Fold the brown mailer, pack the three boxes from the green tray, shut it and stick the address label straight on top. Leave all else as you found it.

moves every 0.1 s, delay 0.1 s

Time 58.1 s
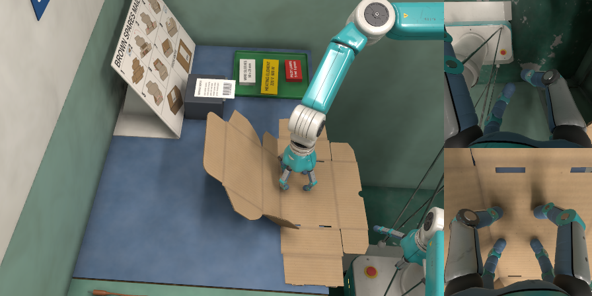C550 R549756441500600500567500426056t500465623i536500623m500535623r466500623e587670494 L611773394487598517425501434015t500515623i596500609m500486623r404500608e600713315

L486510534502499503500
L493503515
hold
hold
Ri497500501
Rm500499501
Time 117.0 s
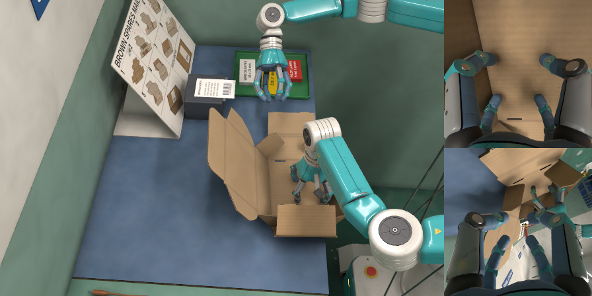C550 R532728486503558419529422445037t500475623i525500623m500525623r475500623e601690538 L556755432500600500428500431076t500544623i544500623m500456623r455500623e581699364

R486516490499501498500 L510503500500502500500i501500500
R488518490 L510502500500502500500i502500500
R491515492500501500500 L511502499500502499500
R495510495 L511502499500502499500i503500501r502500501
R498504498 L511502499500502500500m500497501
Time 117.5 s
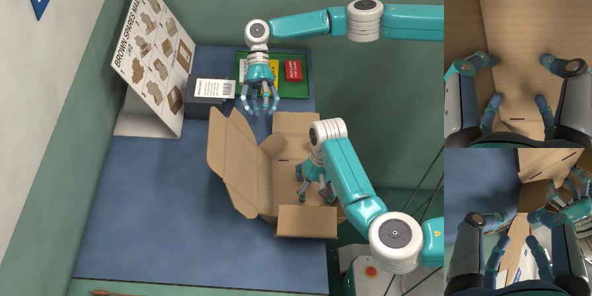C550 R526737481504556417525420446037t500475623i525500623m500525623r475500623e595693524 L560755432500600500426500433074t500544623i543500623m500457623r454500623e582700363

L509502499500502500500i504500501
L507503499m500496500r503500500
L505503499500501499500i505500500m500496500
hold
Li506500501m500496500r503500500
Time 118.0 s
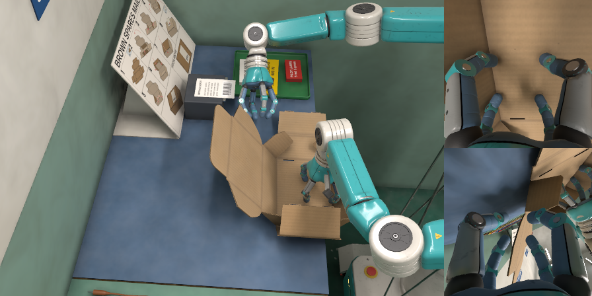C550 R525737481503556418525420446037t500475623i525500623m500525623r475500623e595694523 L562755432500600500424500434074t500545623i543500623m500457623r455500623e582700362

Li506500501m500495500
hold
Li507500501
Lm500494500
hold
R502498500 Li508500501
Lm500494500
hold
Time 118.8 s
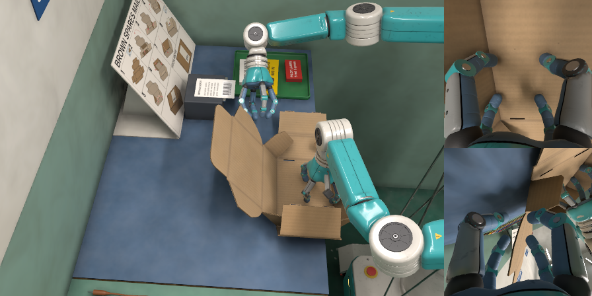C550 R526737481503556418525420446037t500475623i525500623m500525623r475500623e595694524 L562755432500600500424500434075t500545623i543500623m500456623r455500623e582700362

Li509500500m500494500
hold
R500498495
R498498487499500499500 Li509500500m500493500
R497499481
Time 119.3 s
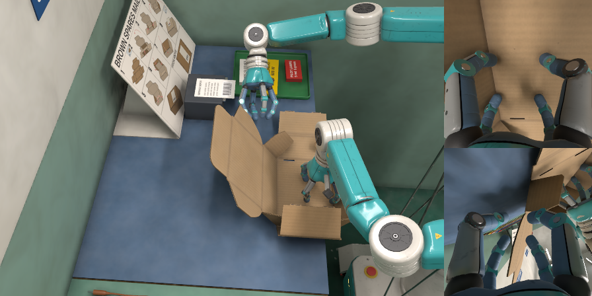C550 R525737479504556417525419447037t500475623i525500623m500525623r475500623e594694522 L562755432500600500424500435075t500545623i544500623m500456623r455500623e582700362

R497499479500501499500 Li509500500
R497499479500502498500
R497499479499501498500 Li510500501
R499498484499500500500t500502499i498500499m500498499r503500499
R502496493500498502500t500508497i489500496m500489496r512500495
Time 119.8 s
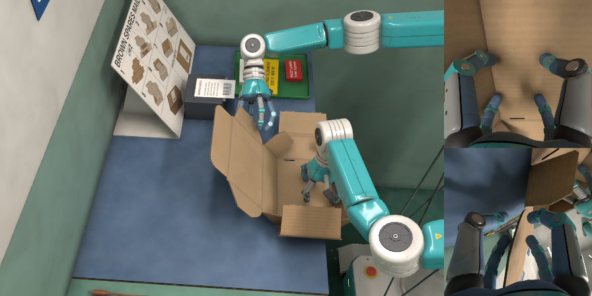C550 R523738468504555417523418447036t500475623i525500623m500525623r475500623e592694515 L562755432500600501424500435076t500544623i544500623m500455623r456500623e582700362

R505496499501496503500t500504500i496500500m500496500r504500500e500495504
R506494499501493504500t500502501
R507494499500492504500t500504499i495500499m500494499r506500499 Lr501500500
R507495499498492503500t500515492i479500489m500479489r522500488 Li509500500
R507496499498494503500t500518490i475500485m500475485r526500484
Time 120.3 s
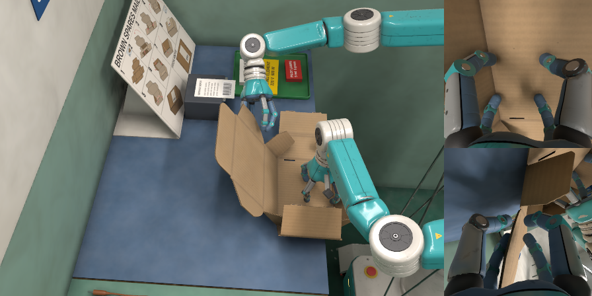C550 R526736468510555417533420451015t500485620i514500619m500513620r487500620e592692514 L562755432500600500424500435077t500544623i545500623m500454623r456500623e582700362

R506496499499496503500t500519488i473500481m500474481r527500480 L503503499
R504497501t500510494i482500487m500482487r520500486 Lm500495501
R502498500500499501500t500511492i479500484m500479484r522500483 Lt500501500m500496501r500500501
Rt500512492i478500483m500478483r524500482 L504495499t500510500i518500499m500487500r491500501
L505480498t500511499i520500498m500486499r489500500e496488497
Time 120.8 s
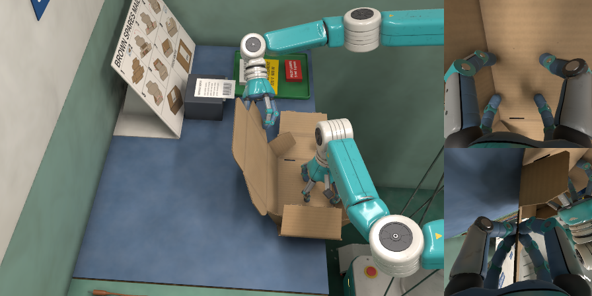C550 R527735467512554417538420453003t500492617i509500617m500508617r491500618e592692516 L562755432500600500424500435078t500545623i546500624m500454623r456500623e582700362

Rt500512491r524500481 L506462497t500507500i517500498m500487499
L506450497t500501500i503500499m500498499r497500499
Rm500478482 L505448492i492500500m500504500
L503453484501500500500i490500501m500506500
L500464472502499500500i492500501
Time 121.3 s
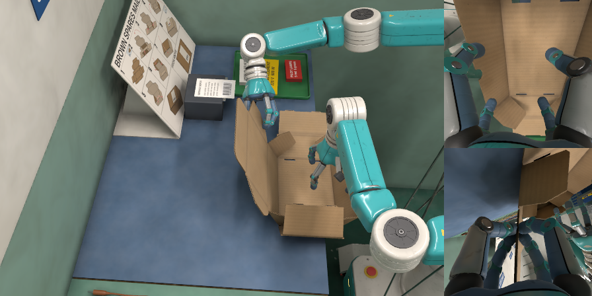C550 R527735467512554417538420453003t500492617i509500617m500508617r491500618e592692516 L565731428500600501424501435095t500553623i557500622m500445623r447500623e579688357

R501498500 L498475457503498500500
L497482448504498499500
L496484446504498499500
L496484447504498499500
L496484447504498499500
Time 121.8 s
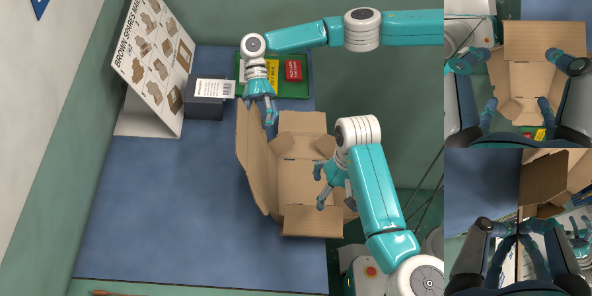C550 R527735467512554417538420453003t500492617i509500617m500508617r491500618e592692516 L563720402501600509427506432093t500553623i553500623m500447623r447500623e583685330

L498488448504498500500
L502496452505498500500
L509510457505498499500
L516527463506497499500
L521537467507496499500
